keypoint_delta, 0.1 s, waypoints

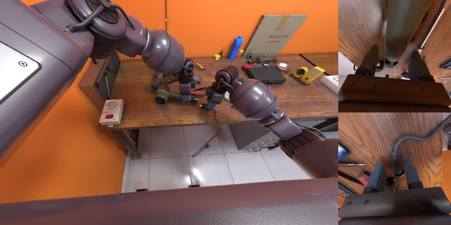R 222 466 389, -7 100 2, -21 0 -98, 38. L 101 462 444, 20 98 -5, 21 1 98, 60. Camera 511, 0 82 57, 100 0 0

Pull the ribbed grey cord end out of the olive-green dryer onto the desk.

R502480506500500500500500500 L498479500500500500501500500
